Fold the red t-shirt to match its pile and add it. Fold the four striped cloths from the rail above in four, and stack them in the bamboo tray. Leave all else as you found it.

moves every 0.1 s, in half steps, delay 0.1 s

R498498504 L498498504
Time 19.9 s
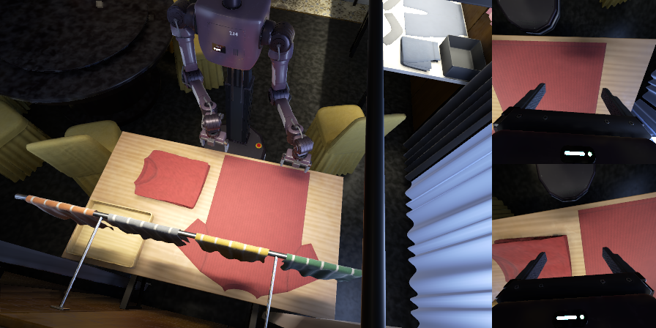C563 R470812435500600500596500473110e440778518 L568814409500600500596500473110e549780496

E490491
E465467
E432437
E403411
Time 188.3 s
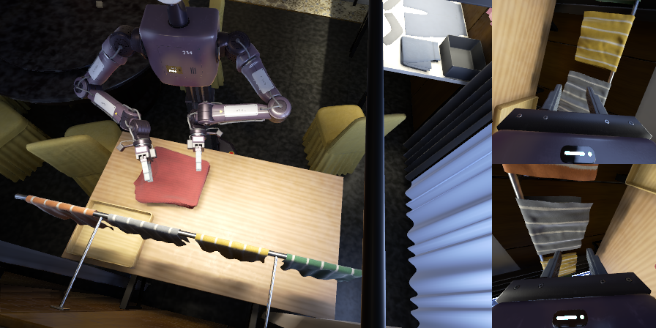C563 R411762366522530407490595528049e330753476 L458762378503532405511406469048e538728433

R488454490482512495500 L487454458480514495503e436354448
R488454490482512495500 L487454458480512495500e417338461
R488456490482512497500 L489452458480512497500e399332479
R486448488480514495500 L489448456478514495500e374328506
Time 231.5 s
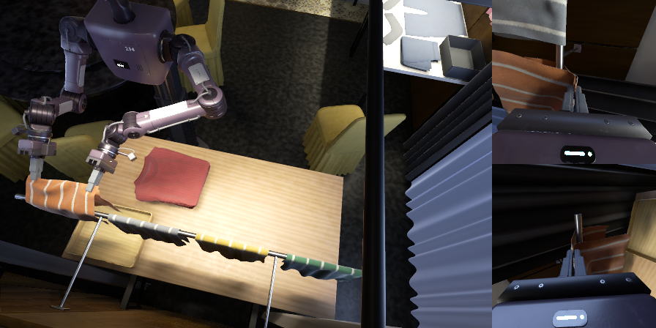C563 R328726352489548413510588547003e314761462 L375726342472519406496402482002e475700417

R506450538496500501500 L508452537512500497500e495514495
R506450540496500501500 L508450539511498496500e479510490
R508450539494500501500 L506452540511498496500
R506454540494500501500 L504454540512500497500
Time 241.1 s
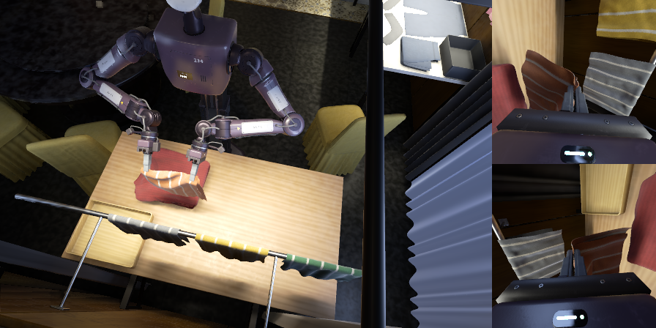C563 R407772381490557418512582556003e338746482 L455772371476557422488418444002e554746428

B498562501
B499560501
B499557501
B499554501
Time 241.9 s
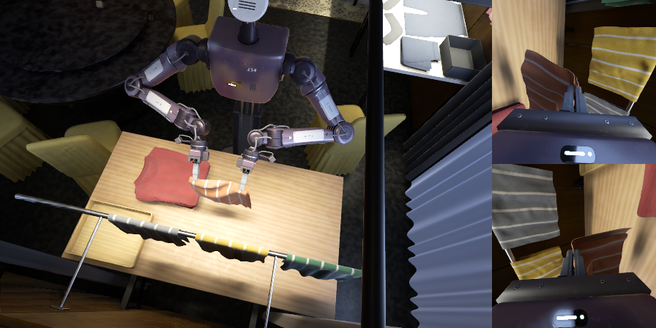C563 R457772372490557418511582556003e388746472 L505772362477557421488418444002e604746419

B500529500
B500523500
B499517500
B500510500
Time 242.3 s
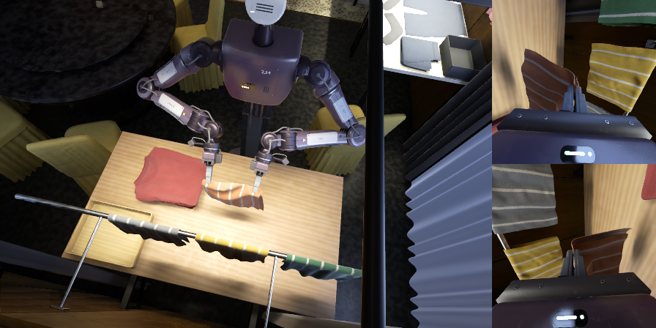C563 R469772369491557418511582556003e401746470 L517772360477557421489418444002e617746417

hold
hold
hold
hold
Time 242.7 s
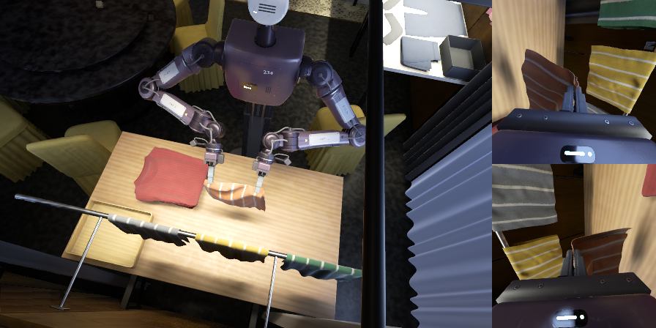C563 R470772369491557418511582556003e404746469 L518772360477557421488418444002e619746416

hold
hold
hold
hold
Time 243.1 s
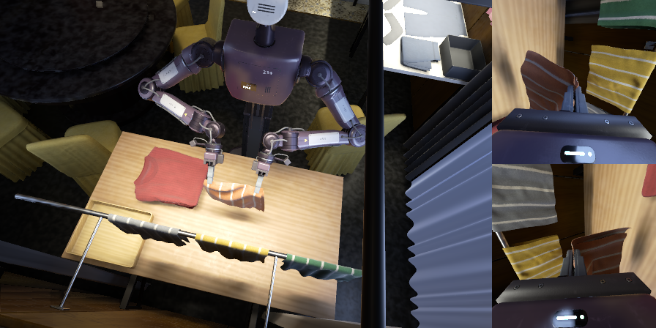C563 R470772369491557418511582556003e404746469 L518772360477557421488418444002e620746416

hold
hold
hold
hold
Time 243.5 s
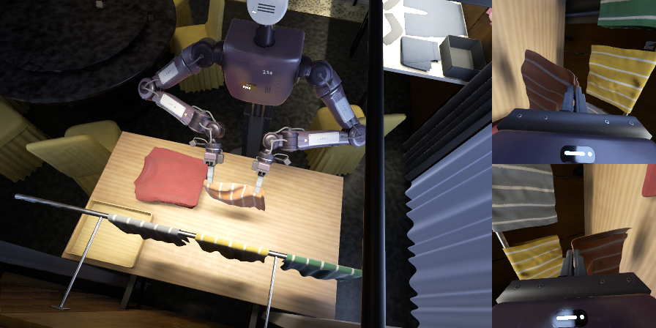C563 R470772369491557418511582556003e404746469 L518772360477557421488418444002e620746416

hold
hold
hold
hold
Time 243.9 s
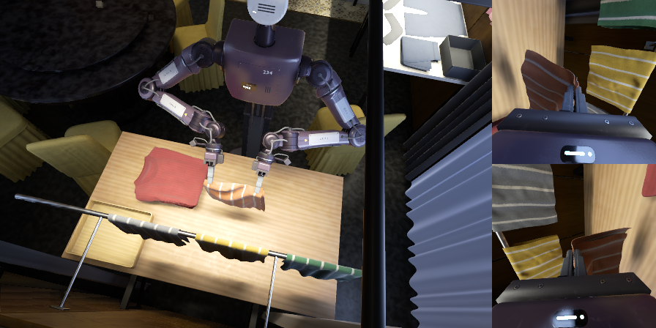C563 R470772369491557418511582556003e404746469 L518772360477557421488418444002e620746416

hold
hold
R504526497 L501526496
R504554491502500500500 L502554489502500500500
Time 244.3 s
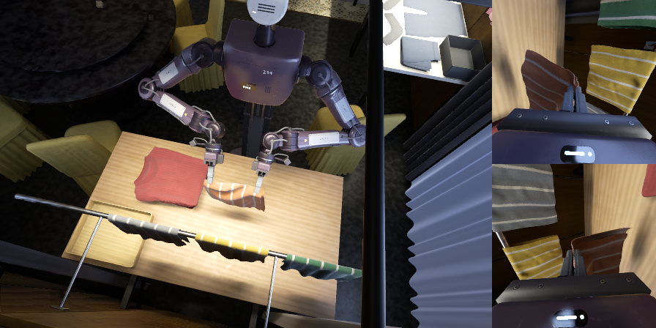C563 R470773369491557418511582556003e404746469 L517772360477557421489418444002e620746416

R499562486 L505564485504500499500
R503562487504500499500 L503564487
R504560491 L502562489502502500500
R505562493502500500500 L502560491502502500500
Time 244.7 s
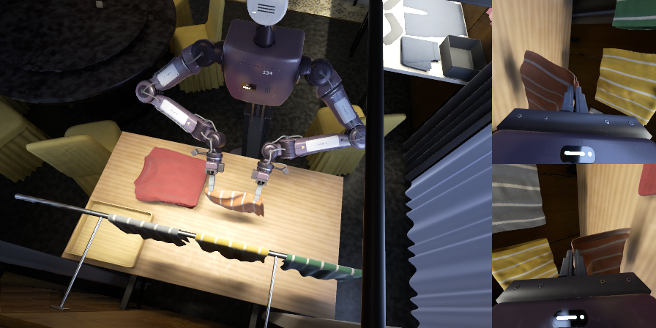C563 R470787365491559420512581558003e403743463 L518787356477559422488419442002e619739410

R504560491502500500500 L502560491502500500500
R502562491504500499500 L504562491504500499500
R502562489 L504562489
R504560489502500500500 L502562491
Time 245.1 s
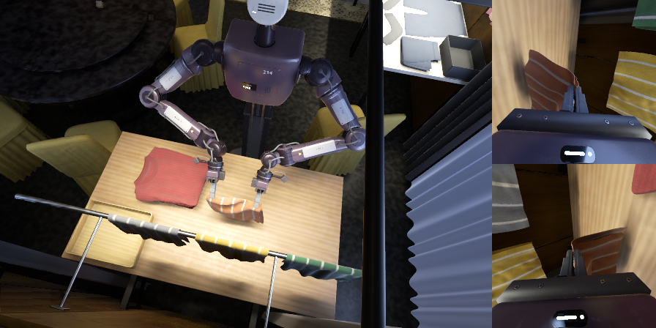C563 R471801363491561421512579560003e406746460 L519801353477561424487421440002e617740409

R504554499504500499500 L502556500504500499500
R502550512504500499500 L502550510506500499500
R503548516504500499500 L503546514504500499500
R504546518504500499500 L504546518504500499500
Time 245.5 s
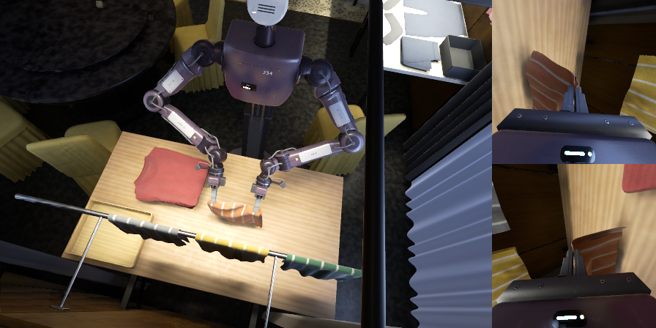C563 R471813363491563423512578562003e410749458 L519813352478563426487422438002e613743409

R505534524504502499500 L505536524504502499500
R508526531506500499500 L508524531504500499500
R509520535506500499500 L509520535506500499500
R507520535504500499500 L508522537506500499500
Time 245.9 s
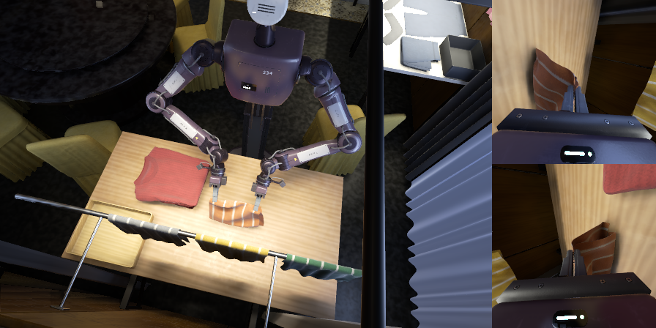C563 R473821368491566425513575565003e411752459 L520821358478565428486425436002e612745410

R508528539 L508528541
R509536545502500500500 L509536545e489506498
R510538547 L509540545502500500500
R509540545502500500500 L509540545
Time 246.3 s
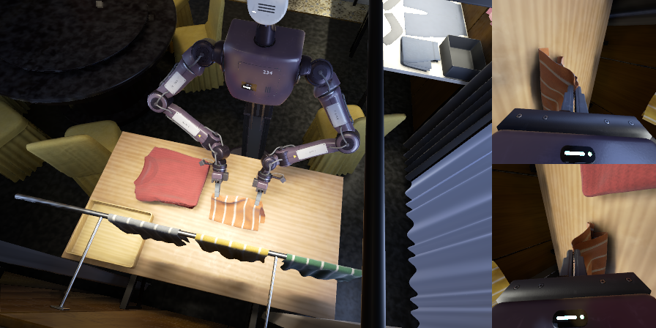C563 R475828377492567426514574566003e412753461 L522828367478567429486426434002e612747410

R510540547 L510540547
R510540547e512512500 L510538547502500500500
R509540545502500500500 L510538547
R511538545 L510540547
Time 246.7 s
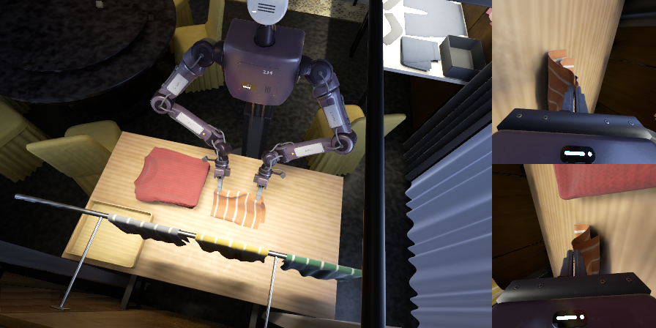C563 R477837387492568427514573567003e414756462 L524837377478568430486427433002e609750412

R510540547 L509540545502500500500
R510538547502500500500 L509540545
R510540547 L510538547502500500500e482520510
R510540547 L512540549e482520510
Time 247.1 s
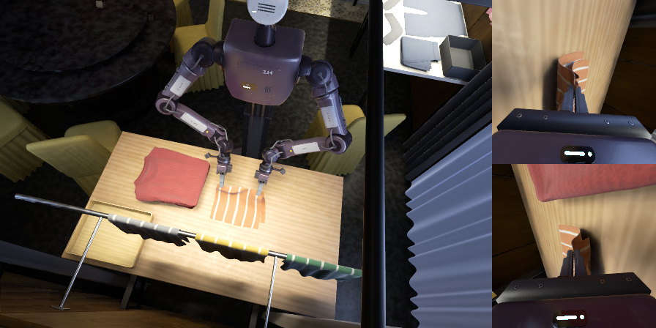C563 R479846397492569428514572568003e418760464 L526846386478569431486428432002e606755414

R511540547502500500500 L509540545502500500500
R509540545 L510540547
R511538545 L510538547502500500500
R509536545502500500500 L509536545
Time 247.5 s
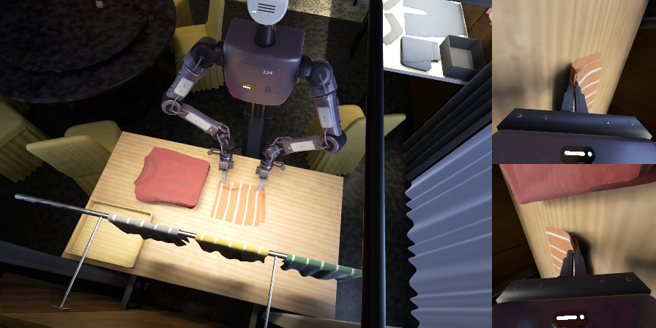C563 R481856406492570429514571569003e422764467 L528856397478570432486429431002e602760418

R507526533 L506526531
R504514520 L504514520
R503508514 L503508516e505508515
R503506514 L503506514e508510519
